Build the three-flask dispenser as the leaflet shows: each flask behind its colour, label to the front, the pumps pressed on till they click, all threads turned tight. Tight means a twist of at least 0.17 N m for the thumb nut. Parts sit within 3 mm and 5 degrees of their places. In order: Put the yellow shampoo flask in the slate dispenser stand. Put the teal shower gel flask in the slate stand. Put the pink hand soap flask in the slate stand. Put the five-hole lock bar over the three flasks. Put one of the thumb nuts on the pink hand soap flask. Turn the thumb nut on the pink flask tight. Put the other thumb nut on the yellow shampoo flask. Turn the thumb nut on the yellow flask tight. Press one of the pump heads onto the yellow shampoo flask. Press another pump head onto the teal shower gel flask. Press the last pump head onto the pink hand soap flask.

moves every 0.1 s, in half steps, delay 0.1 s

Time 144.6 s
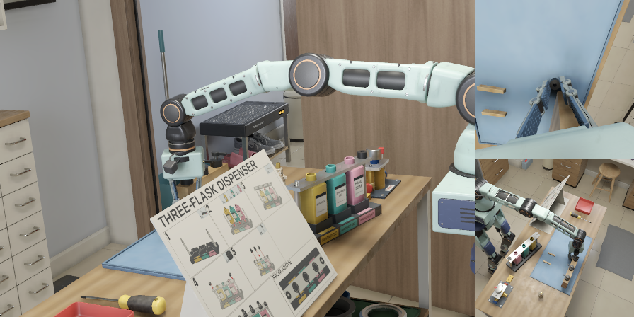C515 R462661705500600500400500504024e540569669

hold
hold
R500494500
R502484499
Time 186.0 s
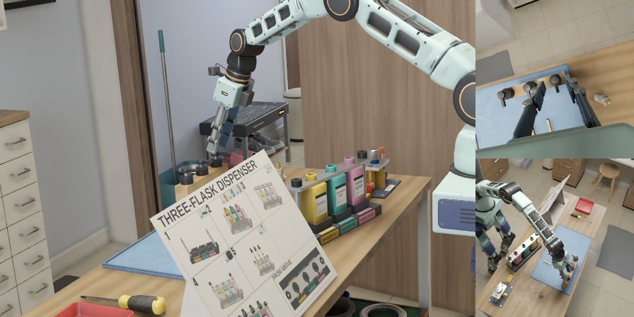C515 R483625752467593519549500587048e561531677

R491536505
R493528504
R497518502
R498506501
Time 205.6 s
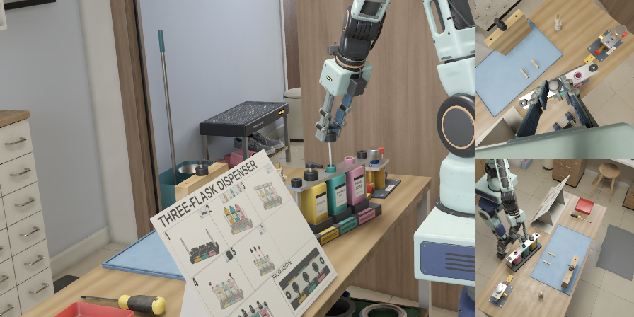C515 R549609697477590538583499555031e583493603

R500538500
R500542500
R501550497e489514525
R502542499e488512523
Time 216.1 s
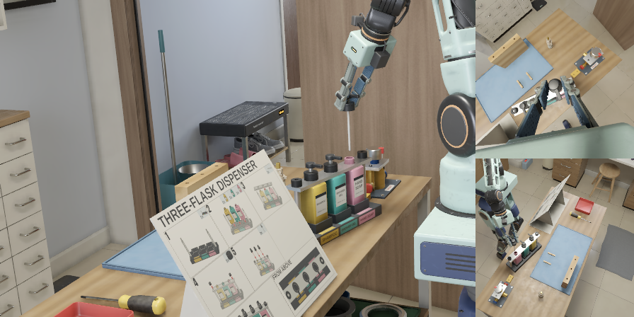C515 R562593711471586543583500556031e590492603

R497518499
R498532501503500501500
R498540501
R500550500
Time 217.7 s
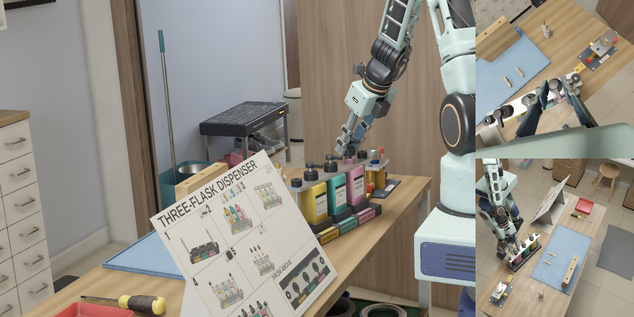C515 R562621711471585544583499556031e591499619

hold
R500512500
R502516499
R502522499
R503528501
R503532501
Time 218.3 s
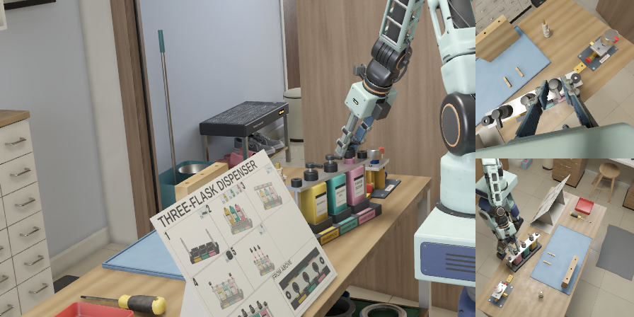C515 R562622711471585544583499556031e592499620

R503536501
R502534499
R501530502
hold
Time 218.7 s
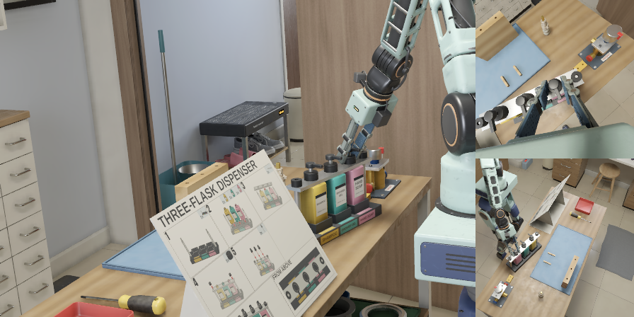C515 R562626711470584545583499556031e594501623

hold
R500518500499500498500
R500512500
R499504503
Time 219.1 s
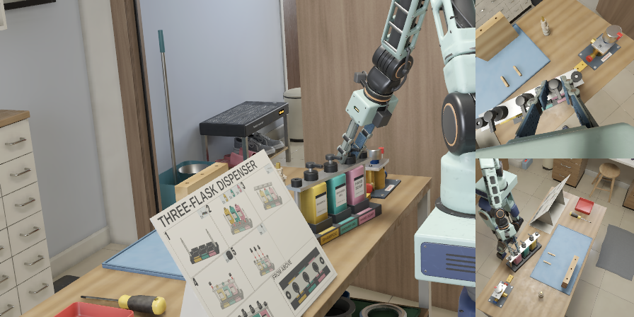C515 R562626711470584545583499556031e595501623

R499498503500500500500
R499496503
hold
hold
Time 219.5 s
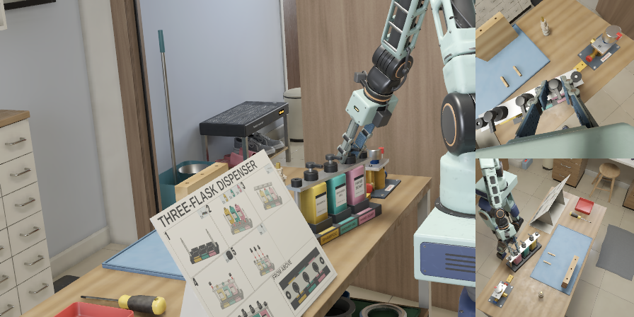C515 R562626711470584545583499556031e595501623

R498496501502500499525
hold
R500498500
hold
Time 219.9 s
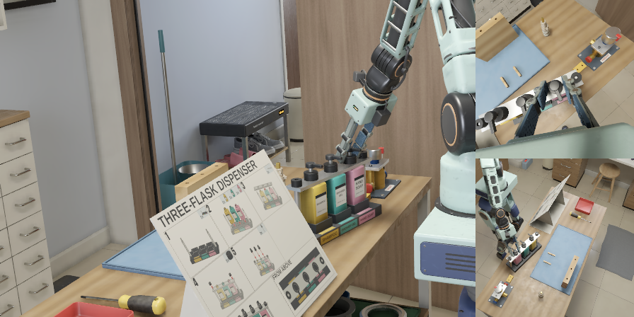C515 R562625711471584545583498556041e594500622

hold
hold
R502500499
R502492496
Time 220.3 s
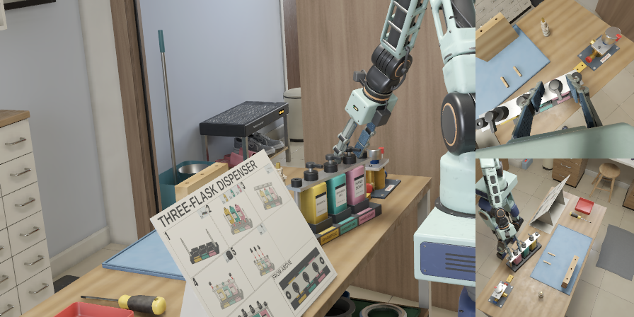C515 R562625711471584545583498556056e595500622

R507480491
R516462484
R530448475
R547442470
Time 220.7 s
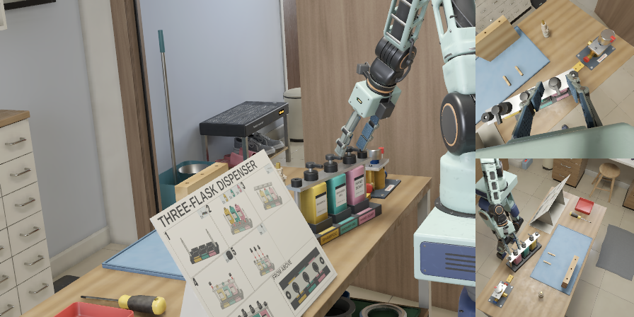C515 R564619708471584546583498556056e594498618

R561440466
R567444465
R565450468
R550464478
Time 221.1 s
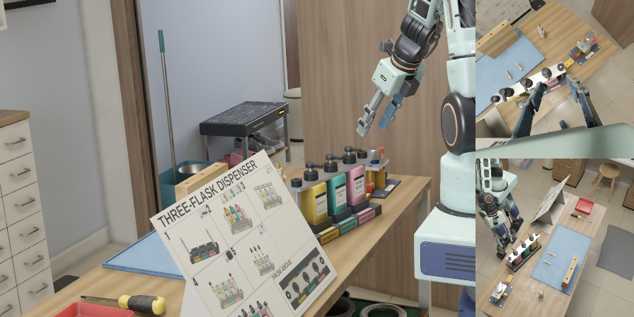C515 R577606701470584546583498556056e597491603

R532476483
R517490493
hold
hold
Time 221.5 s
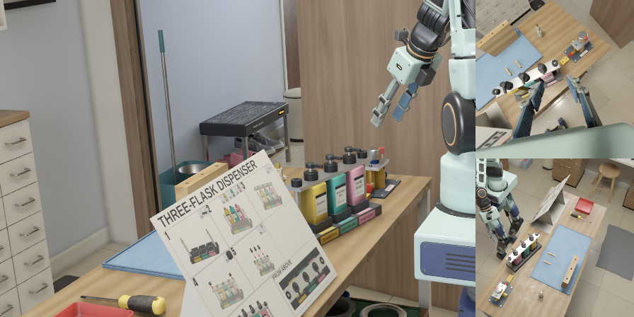C515 R583601698470584546583498556056e599490596

hold
hold
hold
hold
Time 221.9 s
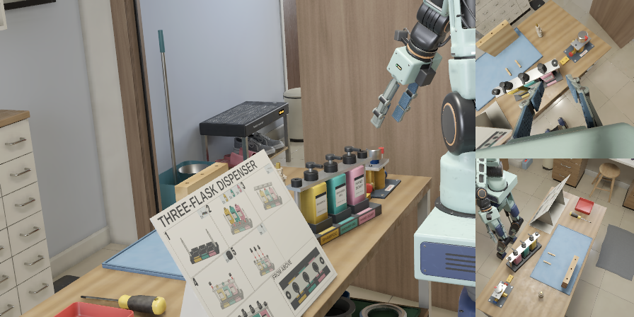C515 R583601698470584546583498556056e599490597

hold
hold
hold
hold
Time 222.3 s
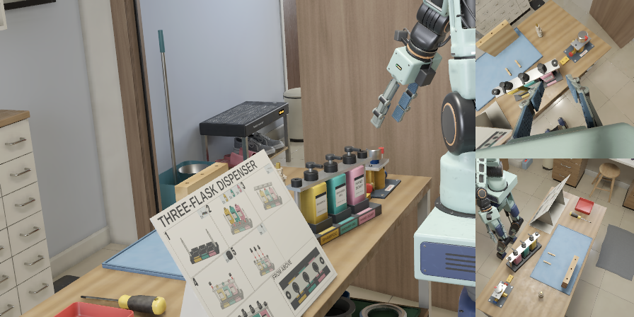C515 R583601698470584546583498556056e599490597

done
